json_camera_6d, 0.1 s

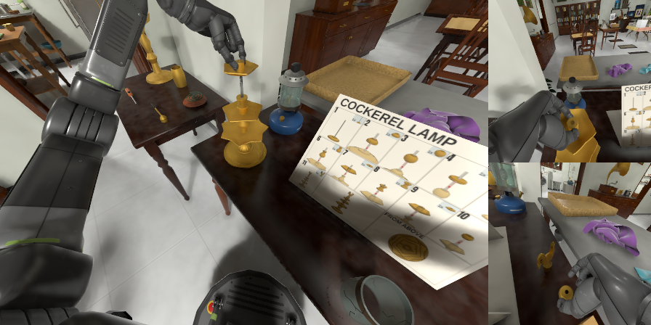R 612 69 485, -37 54 76, 12 -78 61, 29, tips 15 16 125, 15 77 125, 7 43 74, -10 40 66, -22 39 60. L -15 -255 411, 46 73 50, -52 68 -51, 9, tips 15 -30 124, 16 -63 125, 7 -45 62, -10 -43 56, -22 -42 51. Base. Camera 499, -4 -62 -78
{"right": {"position": [0.612, 0.069, 0.485], "rotation": [-0.922, -0.316, -0.225, 0.118, -0.780, 0.615], "gripper": 0.029, "thumb": [0.015, 0.016, 0.125], "index": [0.015, 0.077, 0.125], "middle": [0.007, 0.043, 0.074], "ring": [-0.010, 0.040, 0.066], "little": [-0.022, 0.039, 0.060]}, "left": {"position": [-0.015, -0.255, 0.411], "rotation": [0.717, 0.024, -0.697, -0.522, 0.680, -0.514], "gripper": 0.009, "thumb": [0.015, -0.030, 0.124], "index": [0.016, -0.063, 0.125], "middle": [0.007, -0.045, 0.062], "ring": [-0.010, -0.043, 0.056], "little": [-0.022, -0.042, 0.051]}, "base": [0.000, 0.000, 0.000]}

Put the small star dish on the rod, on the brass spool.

{"right": {"position": [0.612, 0.069, 0.485], "rotation": [-0.922, -0.316, -0.225, 0.118, -0.780, 0.615], "gripper": 0.029, "thumb": [0.015, 0.016, 0.125], "index": [0.015, 0.077, 0.125], "middle": [0.007, 0.043, 0.074], "ring": [-0.010, 0.040, 0.066], "little": [-0.021, 0.039, 0.060]}, "left": {"position": [-0.013, -0.251, 0.421], "rotation": [0.717, 0.024, -0.696, -0.523, 0.680, -0.515], "gripper": 0.000, "thumb": [0.018, -0.050, 0.117], "index": [0.019, -0.043, 0.118], "middle": [0.007, -0.045, 0.062], "ring": [-0.010, -0.043, 0.056], "little": [-0.021, -0.042, 0.051]}, "base": [0.000, 0.000, 0.001]}
